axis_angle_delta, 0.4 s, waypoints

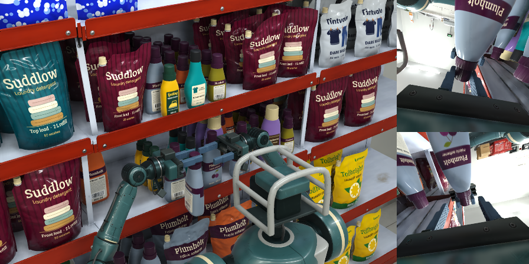R 361 -2 1254, -4 100 1, -100 -4 0, 70. L 355 56 1276, -5 -100 0, 100 -5 0, 33. Base. Camera -830 854 2121, 73 -50 -47, -56 -83 0

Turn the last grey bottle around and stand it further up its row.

right position: 0.0 0.3 -0.1; rotation: -0.26 0.01 -0.96 0.6
left position: 0.0 0.0 0.1; rotation: -0.99 0.08 0.11 0.3; gripper: 0.0
base: 0.0 0.0 0.0
